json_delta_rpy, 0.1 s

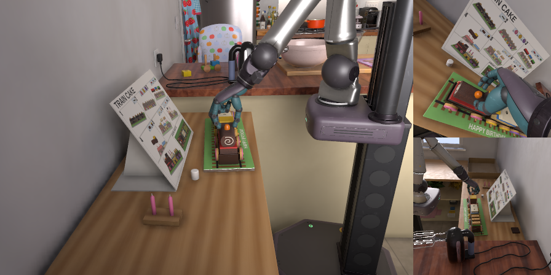R 405 207 127, 0 -1 -100, 98 19 0, 35, tips 15 22 124, 24 72 125, 6 72 125, -10 41 66, -21 40 59. Base. Camera 203 1124 494, 26 -88 -40, -96 -27 -4

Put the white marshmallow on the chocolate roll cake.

{"arm": {"position": {"x": 3.0, "y": 13.0, "z": 7.7}, "rotation": {"roll": -0.1, "pitch": -0.1, "yaw": -2.5}, "grip": 0.46}}
